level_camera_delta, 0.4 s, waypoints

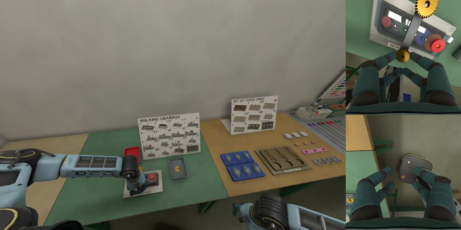R 290 652 70, 0 100 -1, 13 -1 -99, 41, tips 19 -29 131, 19 28 131, -19 28 131, -19 -29 131. L -173 686 207, 2 100 -4, 86 0 51, 22, tips 18 18 130, 19 -20 131, -19 -6 126, -19 5 126. Base. Camera 780, 0 66 76, 100 0 0

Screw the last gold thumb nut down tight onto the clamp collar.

R500500500500500500501i500500500m500500500r500500500 L480499499500620500485t500480492i500529486m500513493r500487492 B500500500
